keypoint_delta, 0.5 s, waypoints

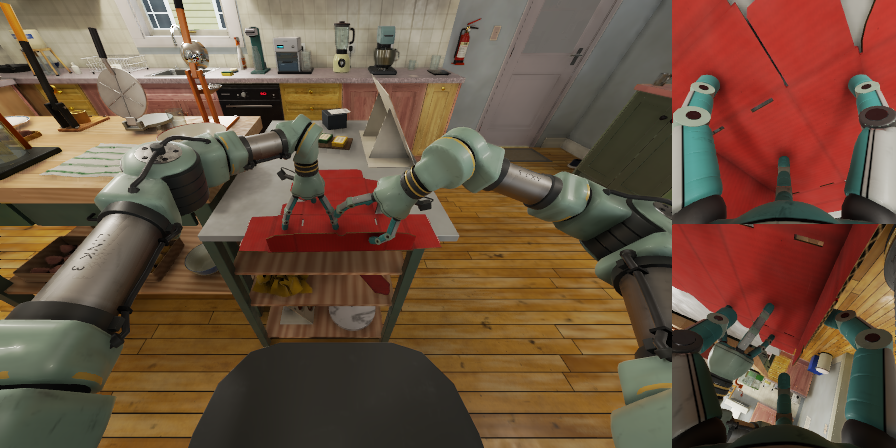R 61 351 408, -54 79 29, -36 10 -93, 109, tips 0 -65 146, 50 26 148, -56 33 146. L -74 432 513, 0 100 0, 0 0 100, 142, tips 0 83 146, 72 -42 146, -72 -41 146. Base. Head 0 42. Camera 1285, 0 67 74, 100 0 0

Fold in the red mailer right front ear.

R504508478498488512491496504t500500500i506507499m500500500 L500520501499502490497498504t500497501i494507503m503504502 B500500500
